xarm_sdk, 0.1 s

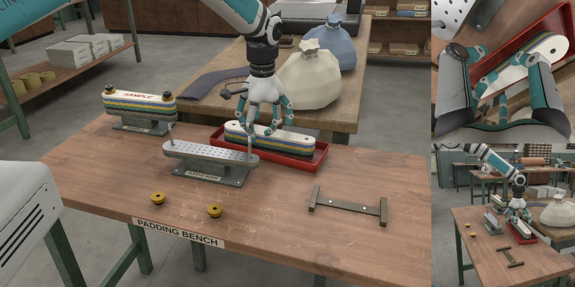R 664 -334 879, 0 0 -100, 93 -38 0, 126, tips 0 -55 147, 31 -10 147, 45 63 147, -47 65 147, -17 -6 147. Base. Camera -136 -369 1333, 83 17 -53, 16 -99 -6
arm.set_servo_cartesian([664.0, -334.0, 879.2, -179.8, 0.0, 67.7])
arm.set_gripper_position(675)
arm.move_thumb(0.0, -55.1, 147.0)
arm.move_index(31.3, -10.1, 147.1)
arm.move_middle(45.3, 62.7, 146.9)
arm.move_ring(-46.9, 64.7, 146.8)
arm.move_little(-17.2, -6.1, 146.9)
base.move(0.0, 0.0, 0.0)

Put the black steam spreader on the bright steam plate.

arm.set_servo_cartesian([662.1, -333.9, 858.1, -179.8, 0.0, 67.7])
arm.set_gripper_position(672)
arm.move_thumb(0.0, -54.9, 147.0)
arm.move_index(31.4, -10.1, 147.1)
arm.move_middle(45.9, 63.0, 147.2)
arm.move_ring(-46.6, 64.2, 147.2)
arm.move_little(-17.3, -6.1, 146.9)
base.move(0.1, 0.0, 0.0)
